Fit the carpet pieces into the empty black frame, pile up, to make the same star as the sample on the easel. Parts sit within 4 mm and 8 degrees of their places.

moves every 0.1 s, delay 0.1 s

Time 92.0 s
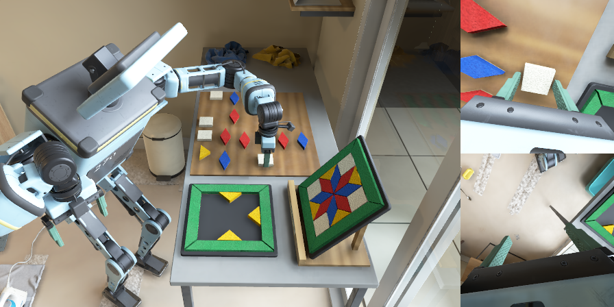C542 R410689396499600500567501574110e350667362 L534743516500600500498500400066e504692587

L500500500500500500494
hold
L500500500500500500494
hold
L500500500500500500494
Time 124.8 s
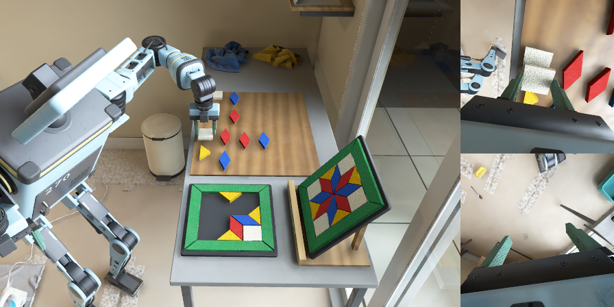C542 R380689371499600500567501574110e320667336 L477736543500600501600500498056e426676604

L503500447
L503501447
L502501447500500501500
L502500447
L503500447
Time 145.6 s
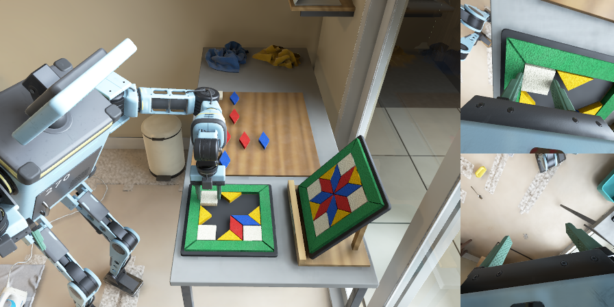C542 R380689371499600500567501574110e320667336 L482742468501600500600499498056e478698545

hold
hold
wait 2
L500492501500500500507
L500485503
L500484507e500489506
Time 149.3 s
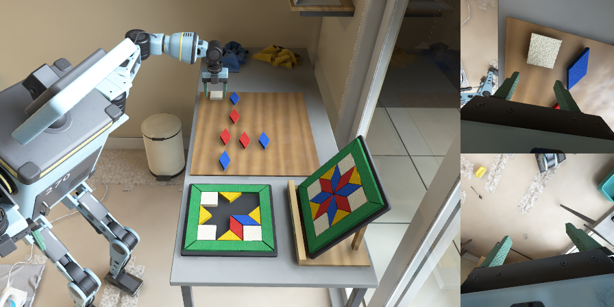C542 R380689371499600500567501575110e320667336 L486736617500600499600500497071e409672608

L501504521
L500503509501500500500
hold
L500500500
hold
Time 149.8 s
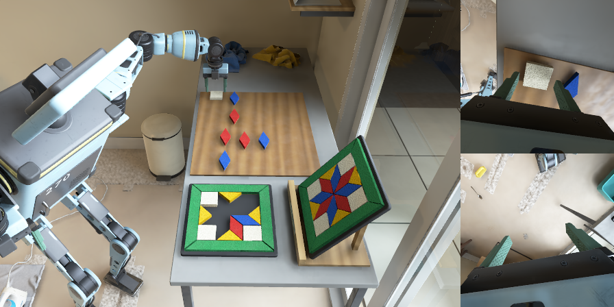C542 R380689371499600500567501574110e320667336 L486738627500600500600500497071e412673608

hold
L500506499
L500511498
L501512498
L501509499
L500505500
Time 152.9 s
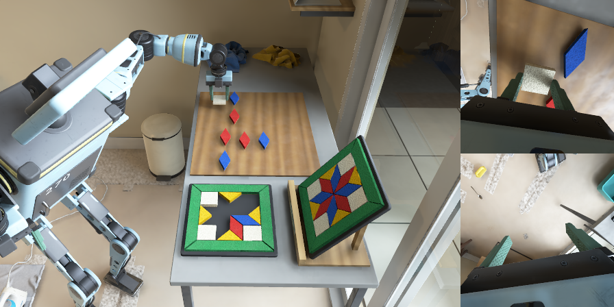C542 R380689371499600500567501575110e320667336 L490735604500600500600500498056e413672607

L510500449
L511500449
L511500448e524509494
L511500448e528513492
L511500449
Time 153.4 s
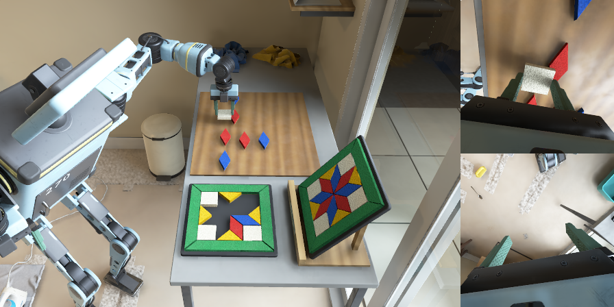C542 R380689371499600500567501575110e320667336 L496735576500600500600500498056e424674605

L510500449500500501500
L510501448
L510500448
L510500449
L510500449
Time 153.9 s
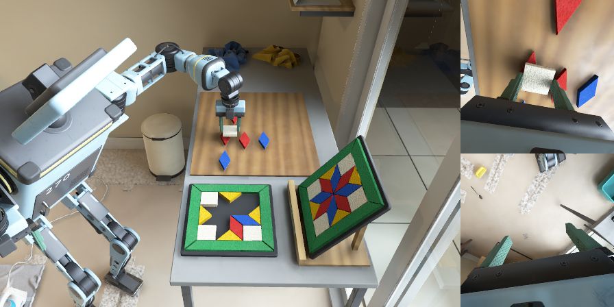C542 R380689371499600500567501574110e320667336 L501736549500600500600500498056e441681597

L511500449
L511500449
L510500449
L510500449
L510500449e530508461
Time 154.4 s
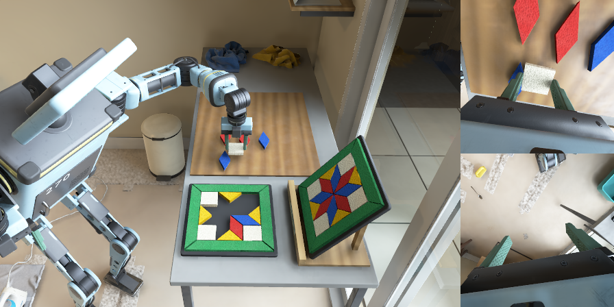C542 R380689371499600500567501575110e320667336 L507735521499600500600501498056e460688582

L510500449e527506460
L510500449e525505458
L510500449
L511500449500500499500
L511500449
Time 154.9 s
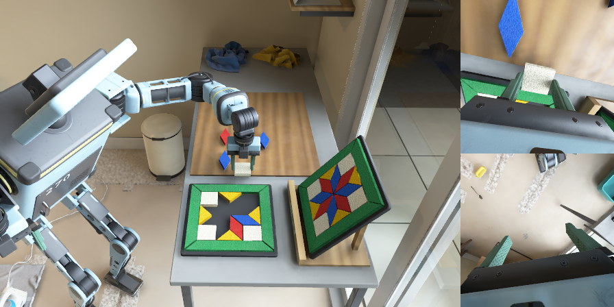C542 R380689371499600500567501575110e320667336 L512736494499600500600501498056e474692560

L510502451
L509504454
L507506466
L504507479
L502505491
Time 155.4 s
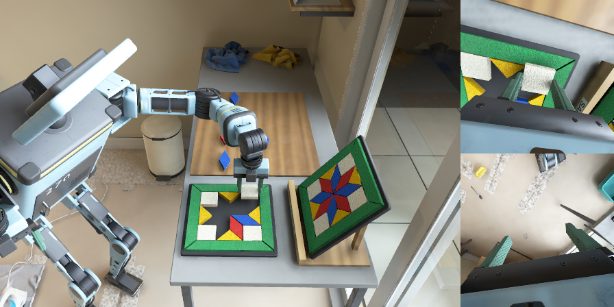C542 R380689371499600500567501574110e320667336 L517737469499600500600501498056e481694536

hold
hold
L500502501
L501504502
L501506502
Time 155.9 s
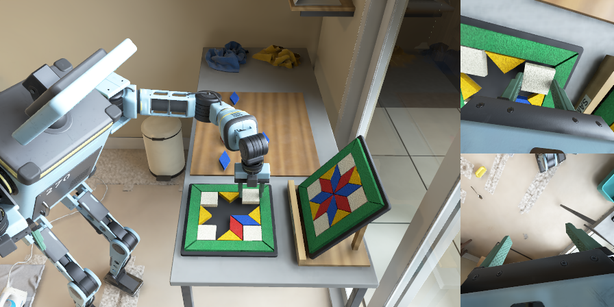C542 R380689371499600500567501575110e320667336 L517739467500600499600500498056e481695534

L500506501
L500507500
L501506501
L501504501
hold
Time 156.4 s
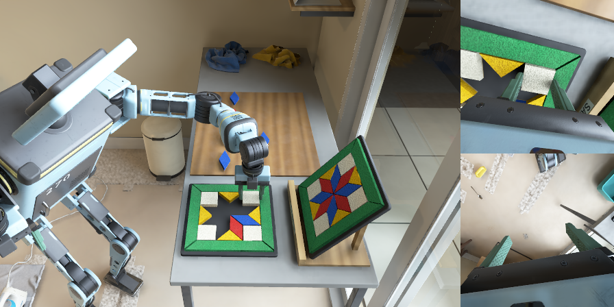C542 R380689371499600500567501575110e320667336 L518742467499600500600501498056e481696534

hold
hold
L500500500500500500510
L500500500500500500508
hold
hold
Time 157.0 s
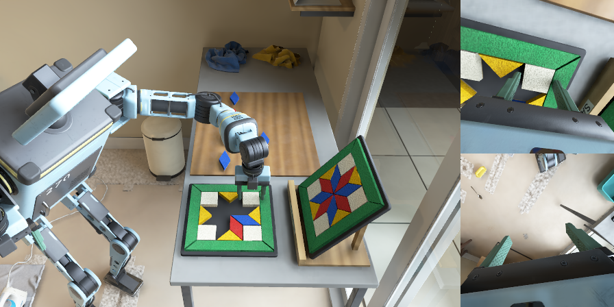C542 R380689371499600500567501575110e320667336 L518742467500600500600500498064e480696535

hold
hold
L500492500500500500494
L500485502
L501484506500499500496e501490504
L503489513500497500500e500491510
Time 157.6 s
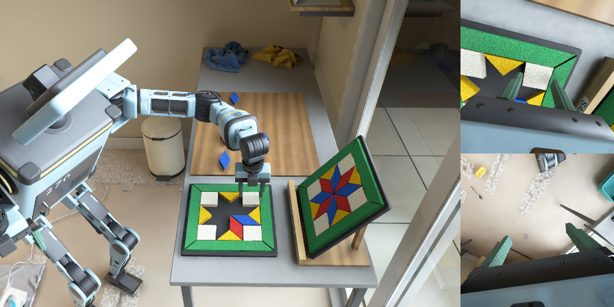C542 R380689371499600500567501575110e320667336 L518738468500600500600500498054e481695535

L506494526500495500500
L508499539500494500500
L510500546500494500500
L511500548500494500500
L510500548500493500500
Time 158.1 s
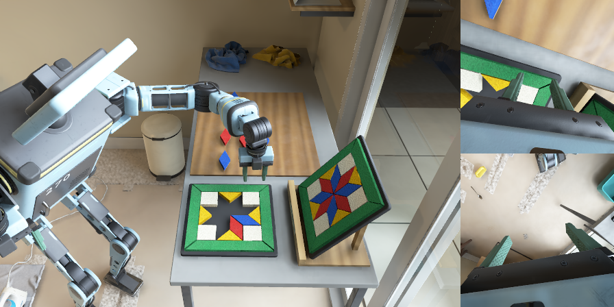C542 R380689371499600500567501575110e320667336 L522736486500600500600500508054e479693547

L510500548500493500500
L510500548500494500500
L511500548500494500500e489494526
L511500548501493500500e489494523
L510499547500493500500e488496522
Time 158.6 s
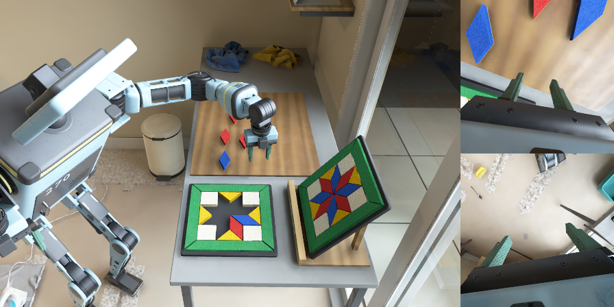C542 R380689371499600500567501575110e320667336 L528736512500600500598500520054e473691563

L510500547500494500500e489495520
L510501548500494500500
L510501547500493500500
L510503544500493500500
L507505532501495500500
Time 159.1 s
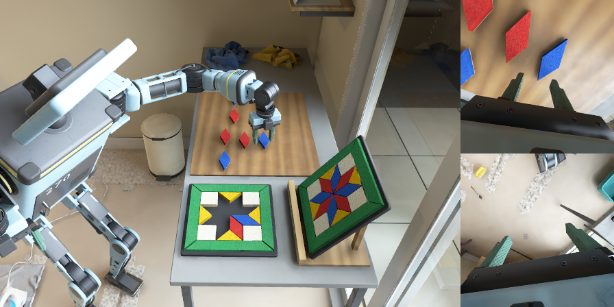C542 R380689371499600500567501575110e320667336 L533736537500600499595500532054e466689574

L504505520501497500500
L502503509
L501501503500499500500
hold
L500500499
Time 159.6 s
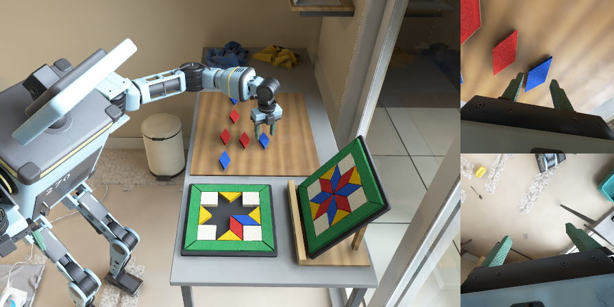C542 R380689371499600500567501574110e320667336 L535738545500600500593500536054e465689576

hold
hold
L500505500
L500510500
L500512501
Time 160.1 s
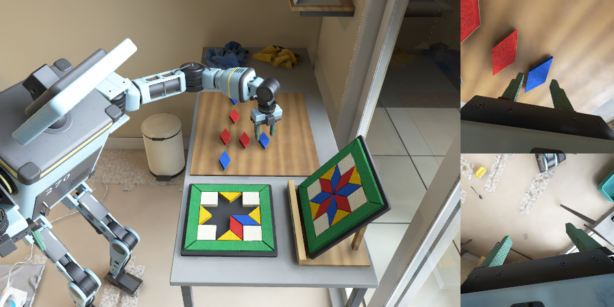C542 R380689371499600500567501575110e320667336 L535739545500600500593500536054e465690576

L500509500
hold
L500501500
hold
hold
L500500500500500500494
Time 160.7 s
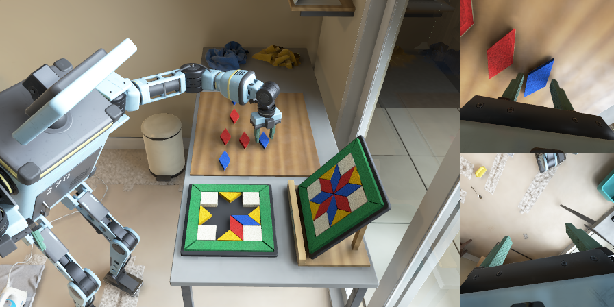C542 R380689371499600500567501575110e320667336 L535743545500600500593500536054e465691576

hold
L500500500500500500494
L500500500500500500494
L500500500500500500494
L500500500500500500494
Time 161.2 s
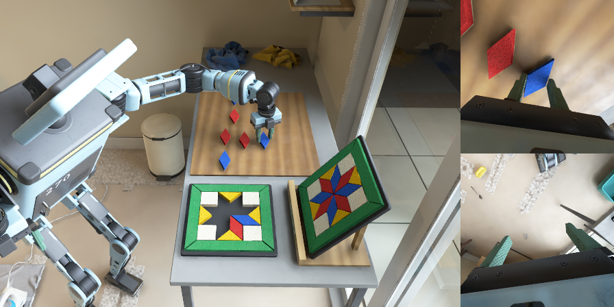C542 R380689371499600500567501575110e320667336 L535743545500600500593500536040e465691576

L500500500500500500494
hold
L500500500500500500494
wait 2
L499491499
L499483497
L497482493500501500500
L495487485500503500500
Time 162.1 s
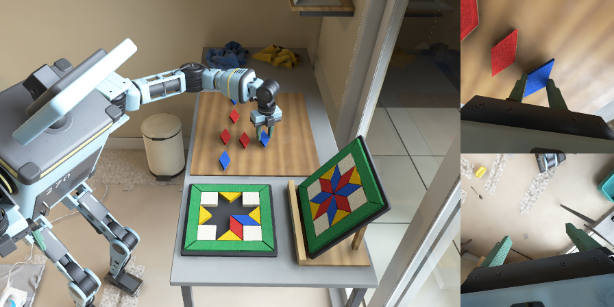C542 R380689371499600500567501575110e320667336 L535739544500600500593500536039e465690576

L490493471500505500500
L486498458500506500500
L483501451500507501500e507501489
L482501449500507501500e509500486
L481500448499506500500
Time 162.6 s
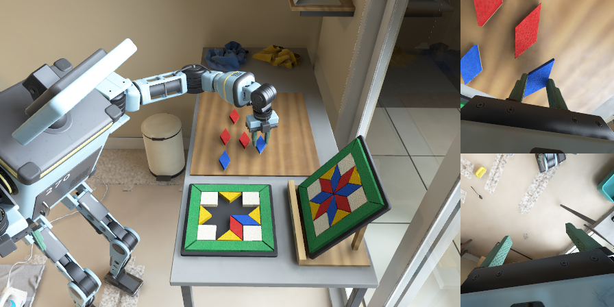C542 R380689371499600500567501574110e320667336 L529736527500600500596500528039e467690573

L481500449499506500500
L482500449500507500500
L482500448500507500500
L482500448500506501500
L481500449500506501500e513502468
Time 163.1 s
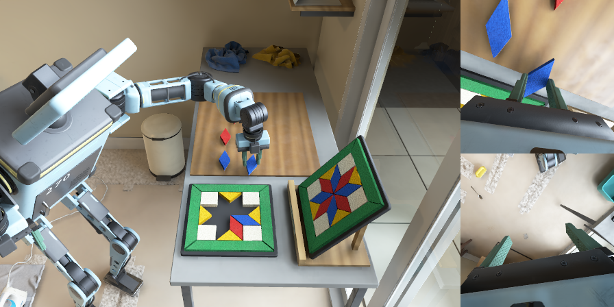C542 R380689371499600500567501575110e320667336 L519736500500600500599500516039e473692561

L482500449500507500500e512500467
L482500449500507500500
L482502450500507500500
L483504454500506500500
L488506466499505500500
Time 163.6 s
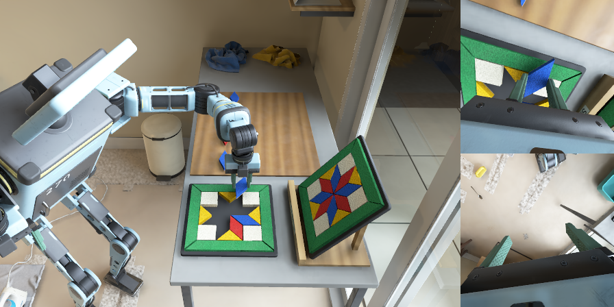C542 R380689371499600500567501575110e320667336 L509736472499600500600501503039e480694542

L493507479499504500500
L497505491
hold
hold
hold
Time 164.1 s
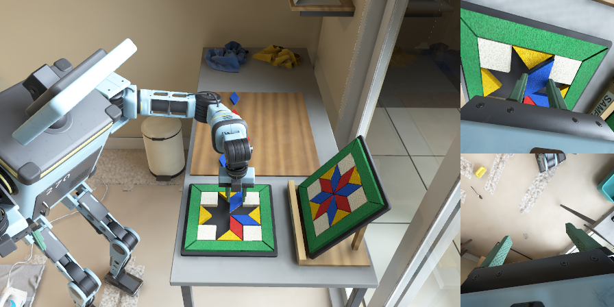C542 R380689371499600500567501575110e320667336 L505738462499600500600501498039e481696534

L500501501
L501504501
L501506501
L500507501
L500507501
L500506502
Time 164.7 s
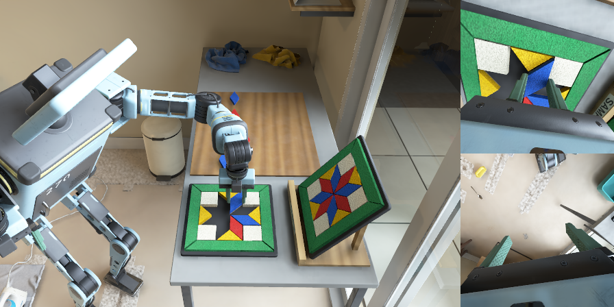C542 R380689371499600500567501575110e320667336 L505740462499600500600501498039e480697535

L500504501
hold
L500500500
hold
L500500500500499500510
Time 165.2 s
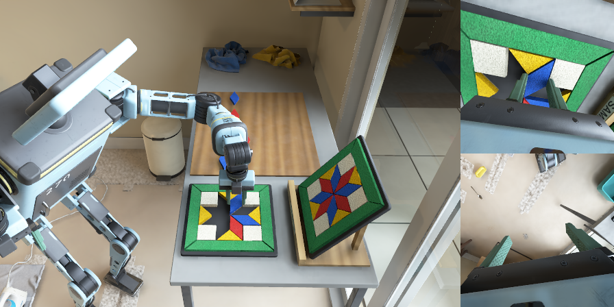C542 R380689371499600500567501574110e320667336 L505742463499600500600501498039e480697535

L500500500500500500508
hold
hold
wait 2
L500492501500499500507
L500485503
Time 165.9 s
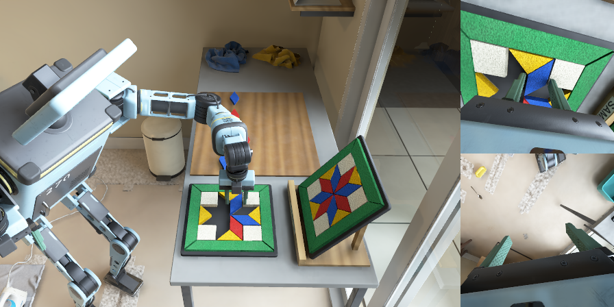C542 R380689371499600500567501575110e320667336 L505742463499600500600501498047e480697535

L501484507500499500500e501489505
L502489513500497500500
L504494528500495500500
L505498541500494500500
L506500549500494500500
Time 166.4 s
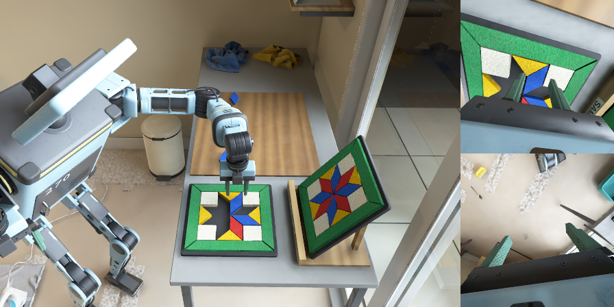C542 R380689371499600500567501574110e320667336 L506736469500600500600500502054e480694541

L506500551500494500500
L506500551500494500500
L506500550500493500500
L506500551500493500500
L506500552501494500500
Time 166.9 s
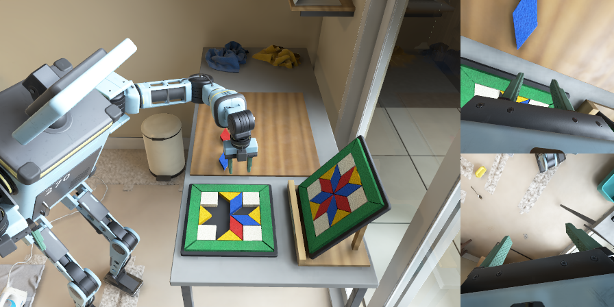C542 R380689371499600500567501575110e320667336 L509736496500600499599500514054e472693563

L506500551500494500500e480490532
L506500550500493500500e479489530
L507500551500493500500
L507501551500494500500
L506502550500494500500
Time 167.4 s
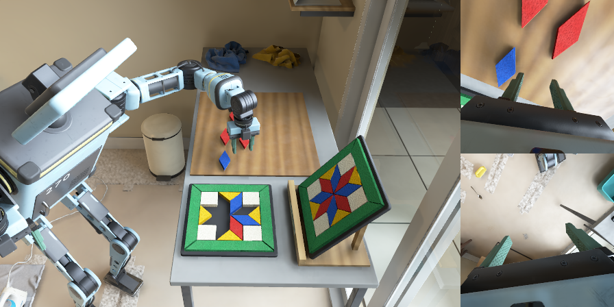C542 R380689371499600500567501574110e320667336 L513736524500600500596500526054e461688581

L505502546501494500500
L504504535501495500500
L503505521500496500500
L501503510
hold
